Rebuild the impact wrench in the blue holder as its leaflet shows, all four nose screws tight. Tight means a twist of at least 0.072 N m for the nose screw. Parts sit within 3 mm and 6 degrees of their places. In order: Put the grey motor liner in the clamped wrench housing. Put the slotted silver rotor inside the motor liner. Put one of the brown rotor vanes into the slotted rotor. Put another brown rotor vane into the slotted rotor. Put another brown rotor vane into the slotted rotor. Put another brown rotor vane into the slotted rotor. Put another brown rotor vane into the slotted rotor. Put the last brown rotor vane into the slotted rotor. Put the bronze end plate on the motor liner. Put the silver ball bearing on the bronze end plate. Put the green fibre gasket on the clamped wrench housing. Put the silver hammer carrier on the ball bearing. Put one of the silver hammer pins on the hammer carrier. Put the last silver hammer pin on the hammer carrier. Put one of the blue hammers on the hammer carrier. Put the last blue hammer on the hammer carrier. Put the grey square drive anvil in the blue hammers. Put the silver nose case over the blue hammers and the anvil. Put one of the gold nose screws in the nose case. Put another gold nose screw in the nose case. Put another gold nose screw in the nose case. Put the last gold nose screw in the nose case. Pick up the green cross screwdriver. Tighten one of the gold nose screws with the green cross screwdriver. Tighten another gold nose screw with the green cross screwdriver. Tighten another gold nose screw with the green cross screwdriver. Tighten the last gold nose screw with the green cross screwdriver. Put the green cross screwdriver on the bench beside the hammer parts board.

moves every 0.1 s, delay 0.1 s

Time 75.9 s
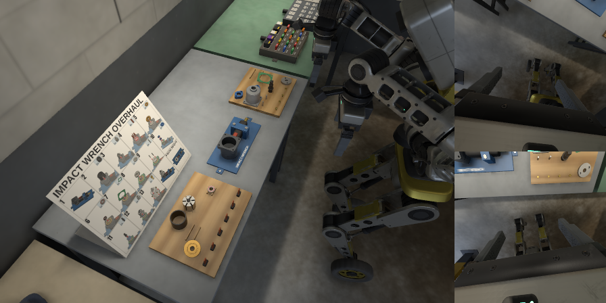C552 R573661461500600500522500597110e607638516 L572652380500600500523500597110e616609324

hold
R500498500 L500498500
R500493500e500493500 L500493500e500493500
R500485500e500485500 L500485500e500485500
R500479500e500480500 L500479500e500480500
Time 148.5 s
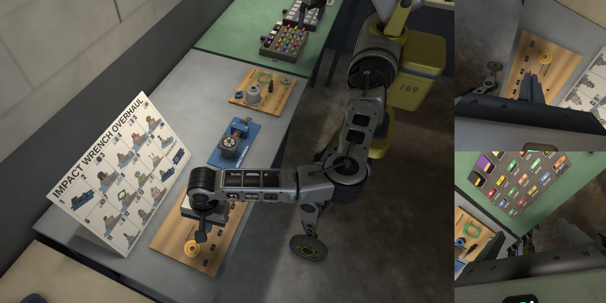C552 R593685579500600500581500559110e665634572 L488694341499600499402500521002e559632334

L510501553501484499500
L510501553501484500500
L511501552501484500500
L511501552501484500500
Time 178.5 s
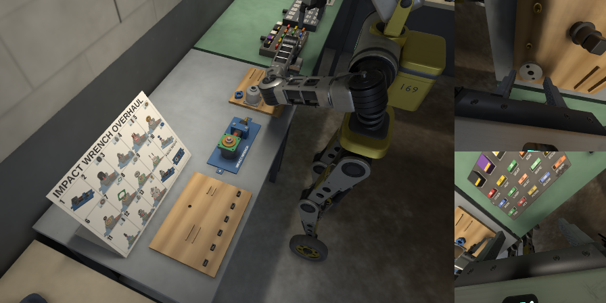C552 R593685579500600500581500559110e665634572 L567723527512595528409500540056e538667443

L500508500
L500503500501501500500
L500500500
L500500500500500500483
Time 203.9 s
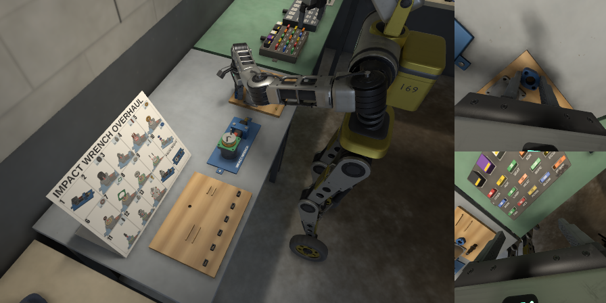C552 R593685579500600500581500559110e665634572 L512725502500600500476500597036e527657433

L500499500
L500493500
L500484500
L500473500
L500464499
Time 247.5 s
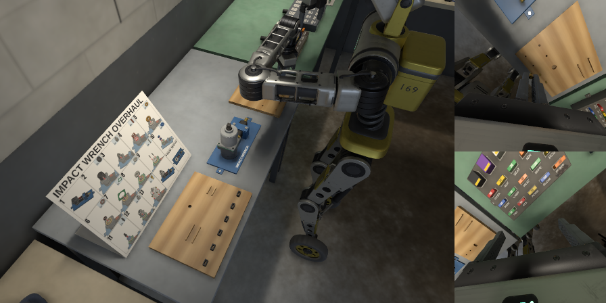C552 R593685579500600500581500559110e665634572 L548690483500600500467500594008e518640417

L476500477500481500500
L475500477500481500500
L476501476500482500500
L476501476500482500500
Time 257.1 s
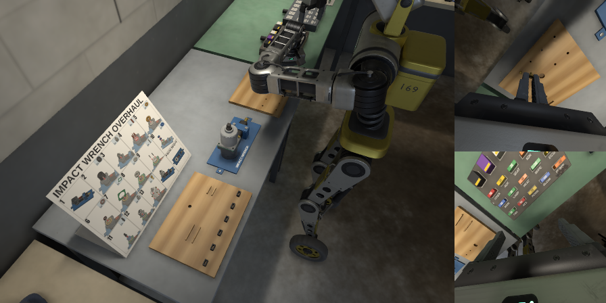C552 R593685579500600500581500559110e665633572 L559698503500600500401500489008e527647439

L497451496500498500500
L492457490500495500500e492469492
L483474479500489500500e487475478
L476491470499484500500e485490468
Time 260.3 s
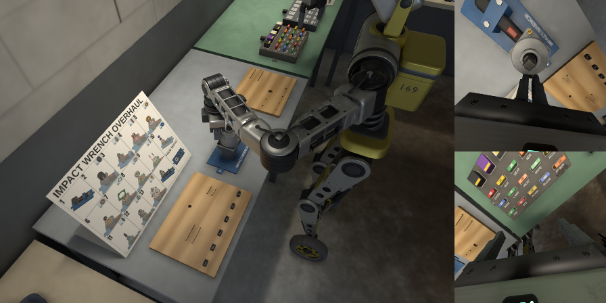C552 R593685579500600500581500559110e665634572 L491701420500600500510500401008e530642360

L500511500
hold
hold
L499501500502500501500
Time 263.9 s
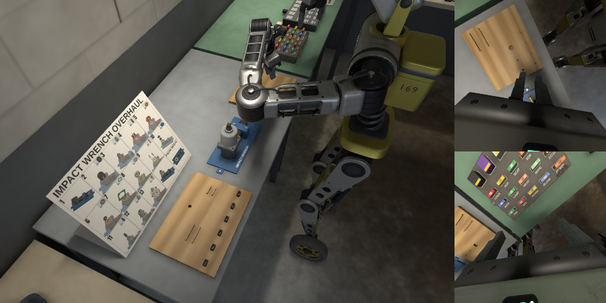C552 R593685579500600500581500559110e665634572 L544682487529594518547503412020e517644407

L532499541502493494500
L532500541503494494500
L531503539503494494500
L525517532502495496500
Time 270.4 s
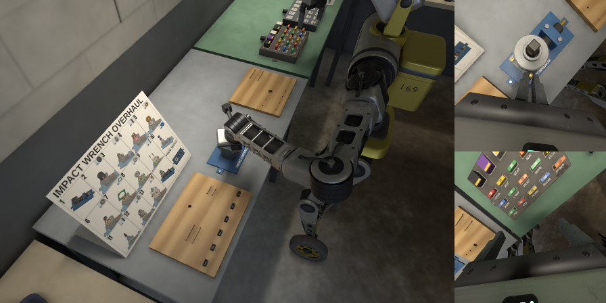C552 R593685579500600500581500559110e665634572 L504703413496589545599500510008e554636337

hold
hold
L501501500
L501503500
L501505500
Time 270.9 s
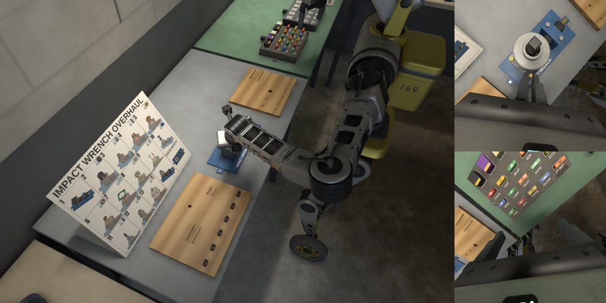C552 R593685579500600500581500559110e665634572 L505703413495589545599500511008e554636337

L501506500
L500507500
L500507500
L500504500
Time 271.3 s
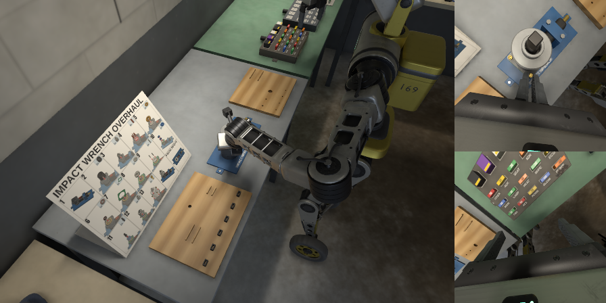C552 R593685579500600500581500559110e665634572 L505706414496589545599500510008e553636337

hold
hold
L500500500500500500515
L500500500500500500506
hold
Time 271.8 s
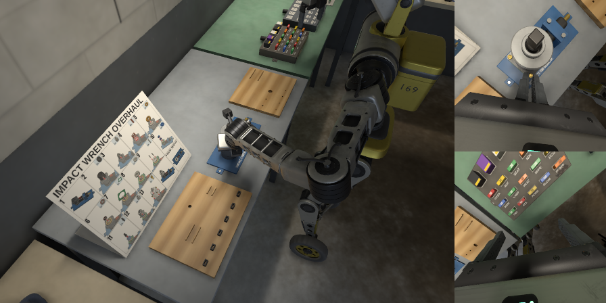C552 R593685579500600500581500559110e665634572 L505707414496589545599500511022e553637337

hold
L500495500
L500485500
L500474497499502500500
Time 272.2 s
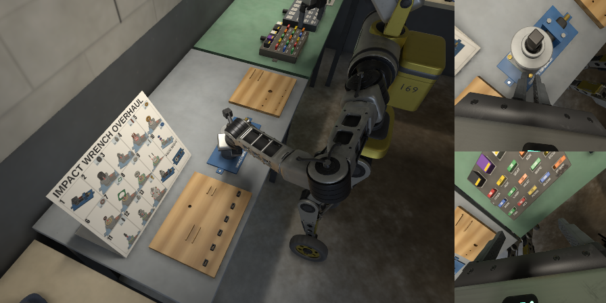C552 R593685579500600500581500559110e665634572 L505705414496589545599500511014e554636337

L499464494496505501500
L499464489492508501500
L498471485489510501500
L497477482488512501500
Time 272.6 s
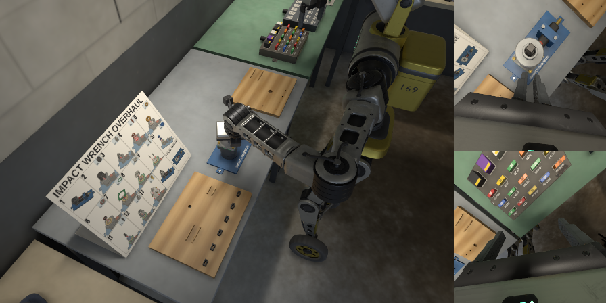C552 R593685579500600500581500559110e665634572 L504690410498593537600502502014e554634337

L497480481488513502500
L497482481488513502500
L497483481487512501500
L497483482487512501500
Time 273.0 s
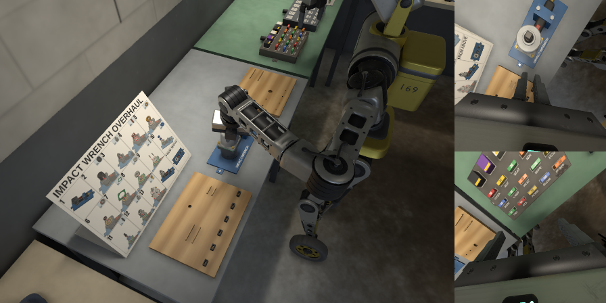C552 R593685579500600500581500559110e665634572 L503682402500598522599503484014e552634338

L497484483488512502500
L497486485490510502500
L498489489493507501500e494498503
L499494493495504500500e496497502
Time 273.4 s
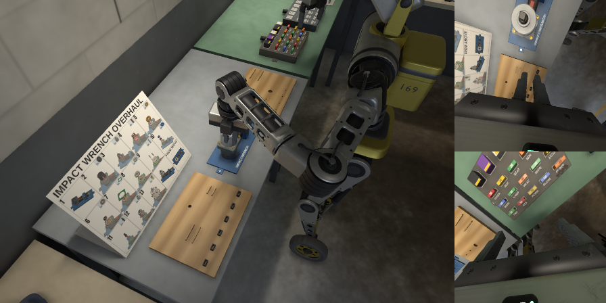C552 R593685579500600500581500559110e665634572 L502674394500600503594501466014e549634340

Le498499501
L500500500
hold
hold
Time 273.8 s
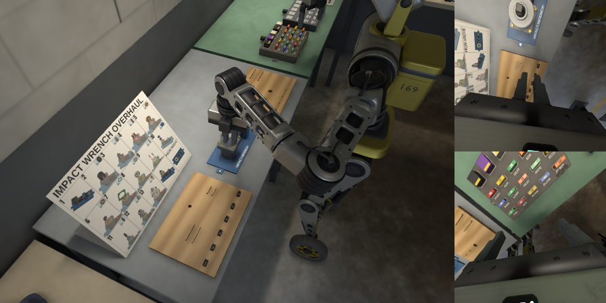C552 R593685579500600500581500559110e665634572 L502673393500600500593500463014e548634340

B500500497
B502500488
B505500475
L499500501500501500500 B507500462
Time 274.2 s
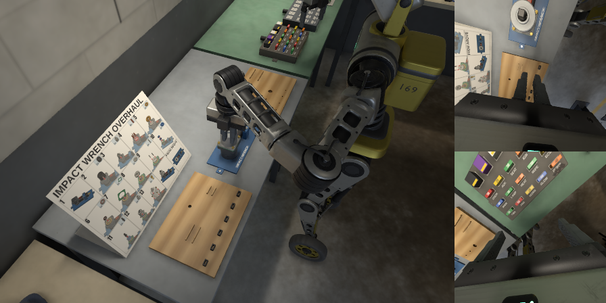C552 R598685581500600500583500556110e669634571 L499673398500600500592500460014e543634344

R501501501 B509500450
L500500501 B510499441
R501500500 L500500501 B512499434
B513499430
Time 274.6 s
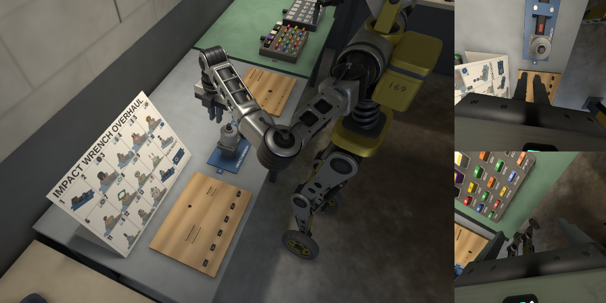C552 R618685586500600500592500540110e687634563 L488673424500600500583500444014e522634362

B513499427
L500500500 B513499427
B512499430
B511499435
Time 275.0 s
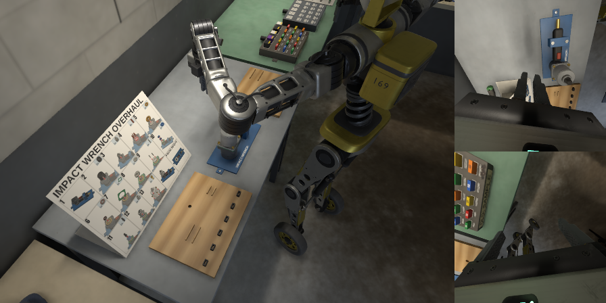C552 R644685587500600500598500519110e706634549 L481673458500600500568500427014e501634390

B510500443
B509500452
B507500463
R499500500 L500500499 B504500475
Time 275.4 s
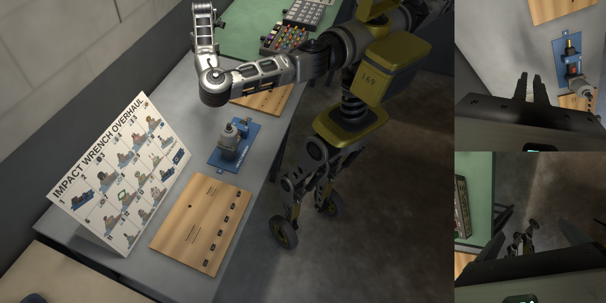C552 R661685584500600500600500503110e717634537 L481673482500600500556500417014e490634412

B502500488
R499499500 L500500498
hold
hold
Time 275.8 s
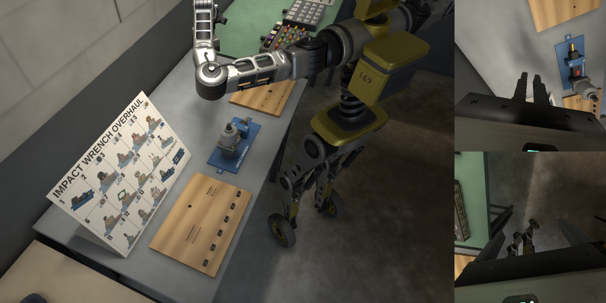C552 R663685584500600500600500501110e718634536 L481673484500600500554500416014e489634414

hold
L493504496498498502536
L485508492496496505500
L476513487494494508500
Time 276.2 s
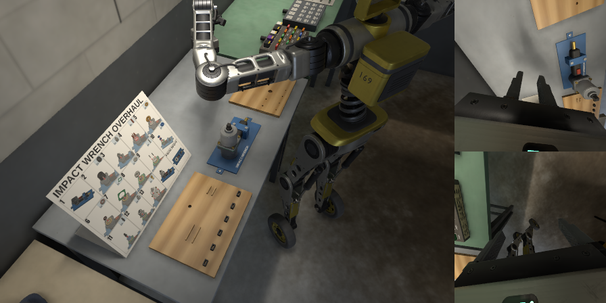C552 R663685584500600500600500501110e718634536 L478675483497600497557500418050e489634414

L469517483492492510500
L465519482491491511500
L464519481491491511500
L464519481491491512500
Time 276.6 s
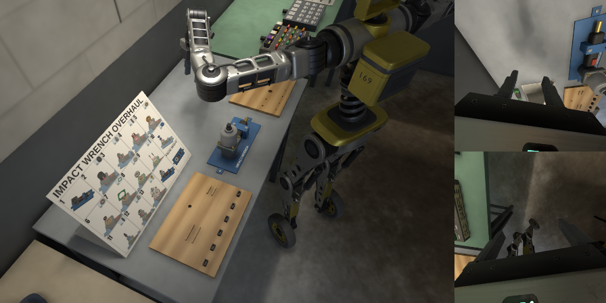C552 R663685584500600500600500501110e718634536 L463683475482597483567499426050e489636414

L464519481491491512500
L464519480491490512500
L464518480491490512500
L465518481491491512500
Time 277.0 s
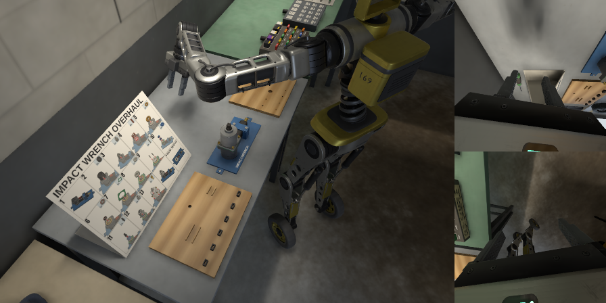C552 R663685584500600500600500501110e718634536 L447692466470589466577502437050e488638417

L465518482491491512500
L465518481490491512500
L465519480491491512500
L466522479492492512500
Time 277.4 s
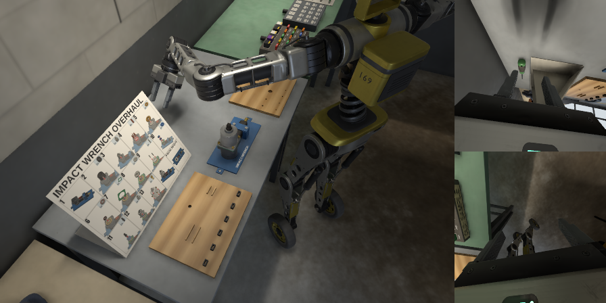C552 R663685584500600500600500501110e718634536 L431700457461576449585508448050e487643423

L467526478493493510500
L472530477495495506500e499510516
L479531478498498503500e500509510
L486524483500500502500
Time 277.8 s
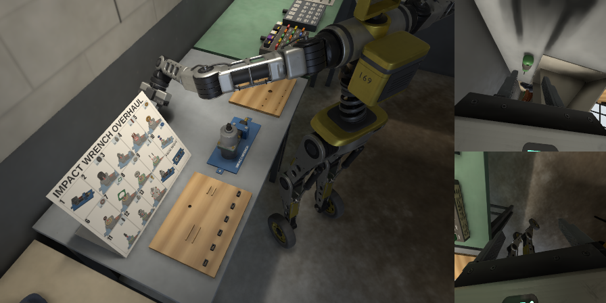C552 R663685584500600500600500501110e718634536 L419712447458568440588513454050e487648430

L491518489
L496510495
L499503499
hold
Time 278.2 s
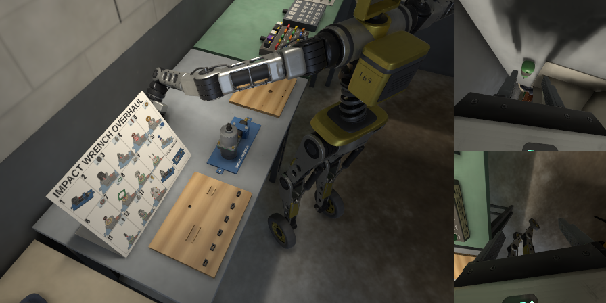C552 R663685584500600500600500501110e718634536 L417717444457568440587514453050e487650430

hold
L496503496500500500492
L491507492
L489510489
L489511489
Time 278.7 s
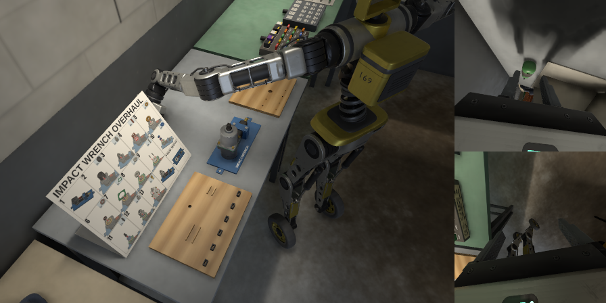C552 R663685584500600500600500501110e718634536 L414719441457568440587514453042e487652432

L490510489
L493510491
L494509492
L495508493
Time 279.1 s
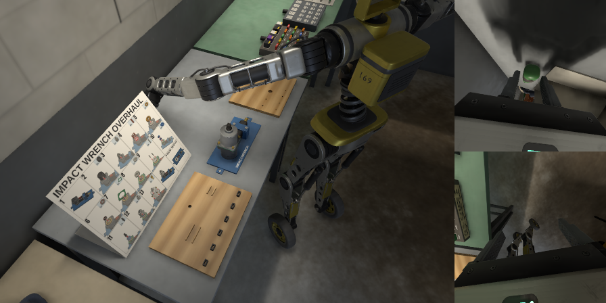C552 R663685584500600500600500501110e718634536 L410724437457568440587514453042e488655435

L497505496
hold
hold
L500499500500499500460
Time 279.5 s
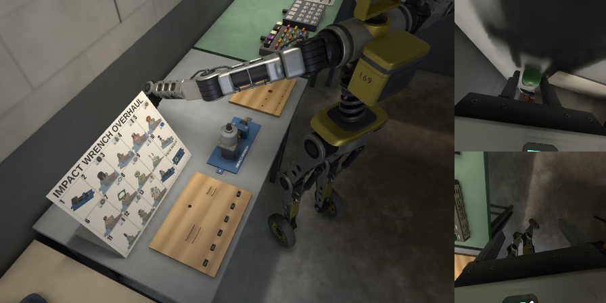C552 R663685584500600500600500501110e718634536 L409726435457568440587514453042e488656436

L500499500500499500460
L500500500500500500468
hold
L500499500
L500495500
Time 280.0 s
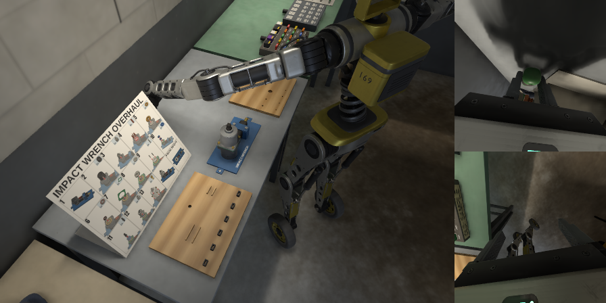C552 R663685584500600500600500501110e718634536 L409725435458568440588514454031e488656436

L500491500
L500490500
L500491500
L500494500
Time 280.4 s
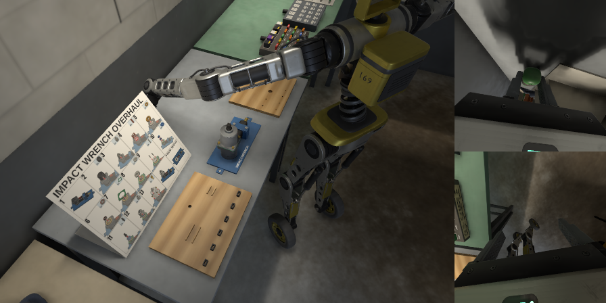C552 R663685584500600500600500501110e718634536 L409722435458568440588514454031e487653433

hold
hold
hold
L505498508
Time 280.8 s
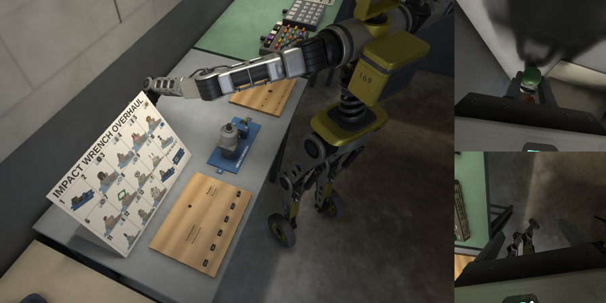C552 R663685584500600500600500501110e718634536 L409721435458568440588514454031e487653433

L510495518
L515492530
L520491538
L523490542499500500500
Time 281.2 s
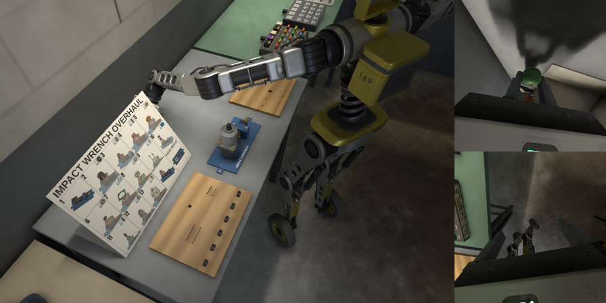C552 R663685584500600500600500501110e718634536 L414718445458568440588514454031e487652434

L523489544
L523489545
L523488544
L525488543500501499500
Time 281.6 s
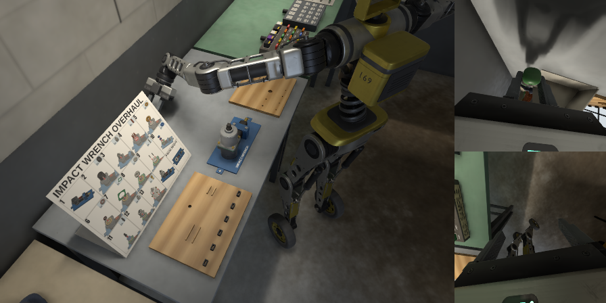C552 R663685584500600500600500501110e718634536 L426713467458567440588514454031e487653443

L527488542501503498500
L530486538503506495500
L533485534505508492500
L532485527506510490500
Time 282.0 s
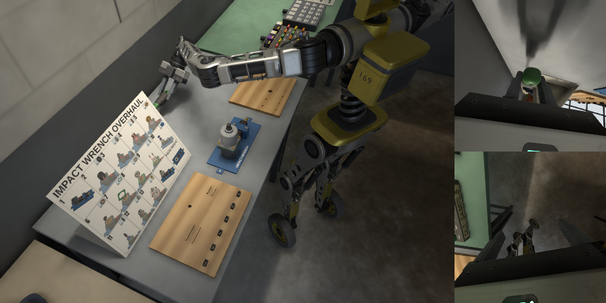C552 R663685584500600500600500501110e718634536 L437708482457572445585510448031e487652448

L531486522507512488500
L531487519507512488500
L531487518506512488500e498491491
L531486518506512488500e498491493
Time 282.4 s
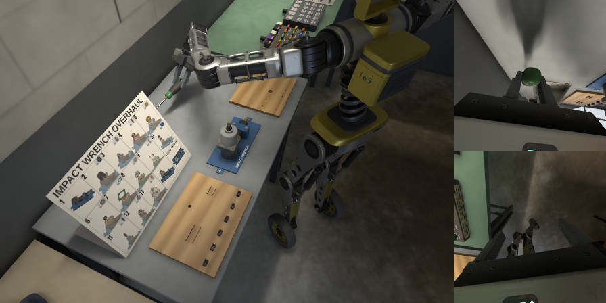C552 R663685584500600500600500501110e718633536 L453701494463585462574502433031e486648444

L530486518507512488500
L531486518507512488500
L531486519507512488500
L531486519506512489500
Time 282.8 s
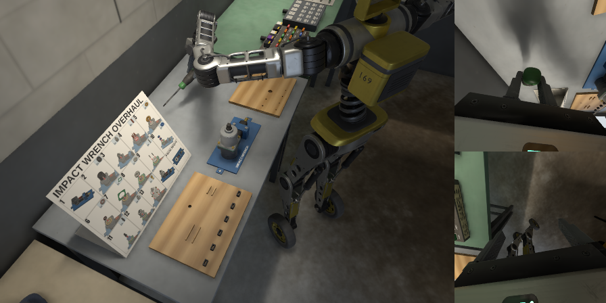C552 R663685584500600500600500501110e718634536 L467694502474594478560497420031e485646442

L532486518507512489500
L532485518507512488500
R498500499500500500460 L532485518506512488500
R490499498497501501460 L532486519507512489500
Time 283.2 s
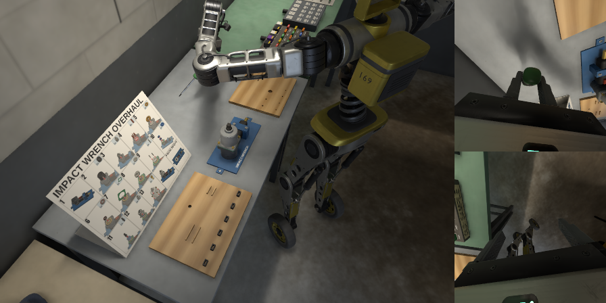C552 R663685583500600500600500501097e718634536 L482688510488599491543497410031e485645444

R479497497493502501460 L532486518507512489500
R466495494489503501476 L532487518507512488500
R455494492486503502500 L532488519507512488500
R450493491485504503500 L532489518506512489500
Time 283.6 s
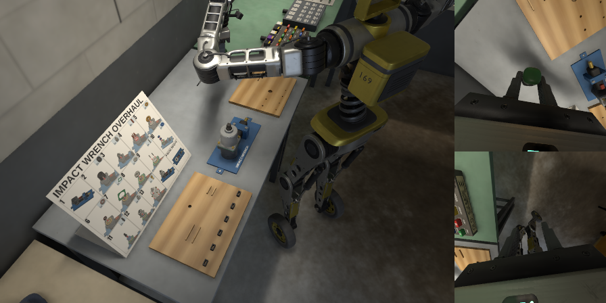C552 R649683581497599484600502497046e709630547 L496682518505600503525501403031e486646447

R449492491484505503500 L533489517507512489500
R448491491484505503500e461491530 L533489517507512489500
R447491490484504503500 L532490517507512489500
R448491491484504503500 L532489517507512488500
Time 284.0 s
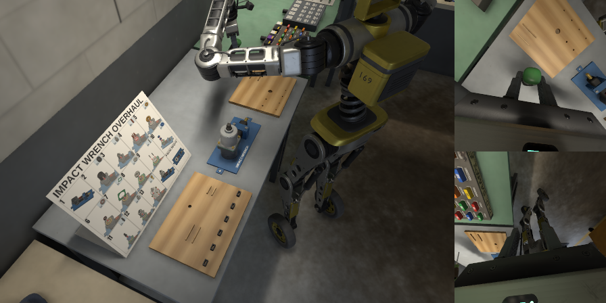C552 R626679577492592461599504489046e692627561 L511677526523597510508509401031e487647453

R448492491484505503500 L533489517506512488500
R448491491484505503500 L533488517507512489500
R448490492484504503500e456502514 L532488516507512489500
R448490492484504503500e456504511 L532489516507512488500e505504516
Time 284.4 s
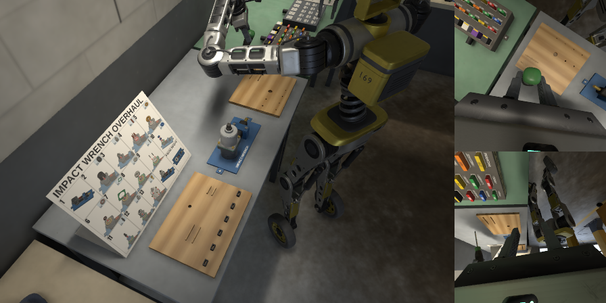C552 R602675573485579440598504481046e673628569 L526672533542590513491519402031e489650460

R448491492484505503500e455507508 L532489516507512488500
R448491492484505503500 L532488516507512489500
R448490492485505503500 L532488516507512489500
R448490492485505503500 L531488515506511489500
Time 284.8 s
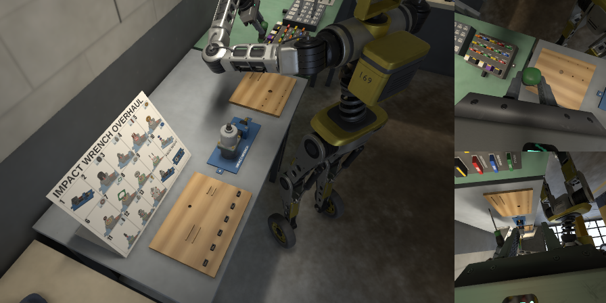C552 R579670570477561424596503473046e651632571 L540667540560579513477532408031e493652469

R449491492485505503500 L529489513506510490500
R454496485487504503500 L522492510505508492500
R461502479490503502500 L515494507504506494500
R476506479494502501500 L507496504502503497500
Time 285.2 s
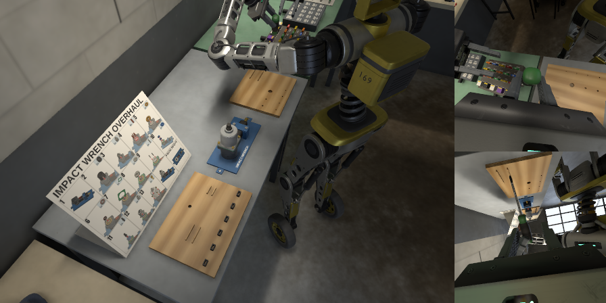C552 R558668563471544415595500468046e633638568 L550663545571570509470541414031e497654475

R489507483 L502499501
R497505490
hold
hold
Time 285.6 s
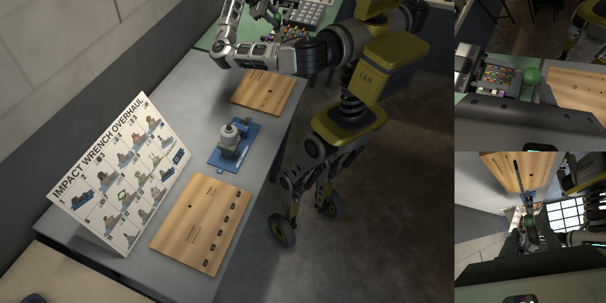C552 R555670558470542414594500467046e634640568 L551663545571570509470542414031e497654476

hold
B499500503
B498500512
B495500526
R499499499 L499499499 B493500539
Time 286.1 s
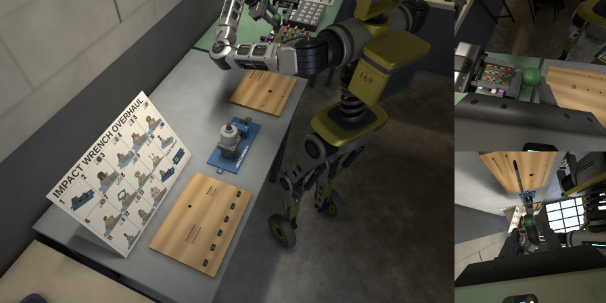C552 R553670557472542414595500469046e630640568 L549663543571570511472542413031e497654470

B491500550
R499500499 B489499559
B488499566
R500500499 L500500499 B487499570
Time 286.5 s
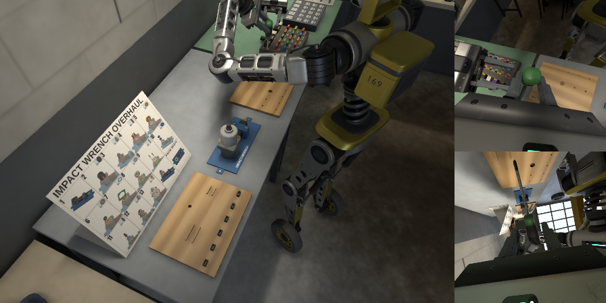C552 R542670544484542411598500483046e618640566 L539663530569570521485542410031e498654453

B487499573
B487499573
B487499569
B488499564
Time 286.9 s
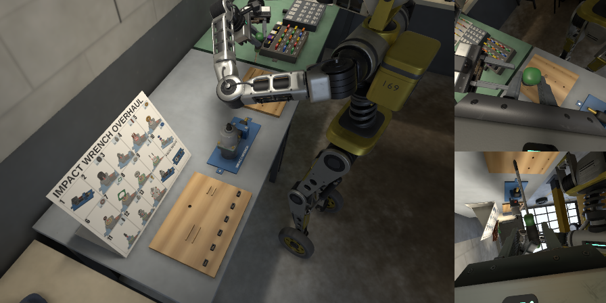C552 R527670518507542410600500508046e592640558 L528663504561570537507542409031e508654416

B490500556
B492500547
L500500501 B493500535
B495500523
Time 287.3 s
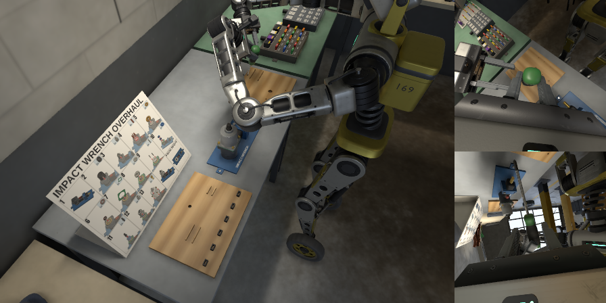C552 R520670500522542412597500524046e580640550 L524663486554570547522542412031e518654397

R501500502 B498500510
L500500502
hold
hold
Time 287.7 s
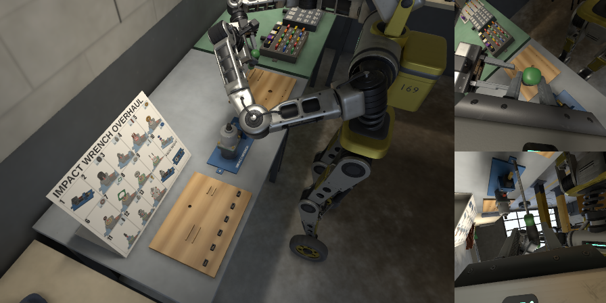C552 R520670497524542413596500527046e579640550 L524663483553570548525542412031e519654396

L500499499
hold
hold
R502503493
